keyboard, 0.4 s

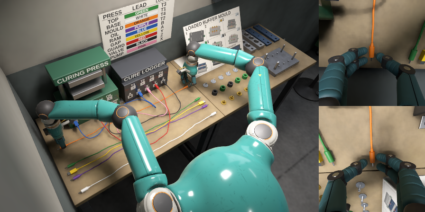R 203 987 956, 1 100 0, -56 0 83, 17, tips 0 -18 145, 12 17 146, -12 17 146. L -388 988 559, -1 100 -3, 56 -2 -83, 16, tips 0 17 146, 12 -17 147, -12 -16 147. Base. Camera 1025, 4 78 62, 100 -5 0

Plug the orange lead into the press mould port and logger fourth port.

R> f20 x1 L> a1 f20 x1
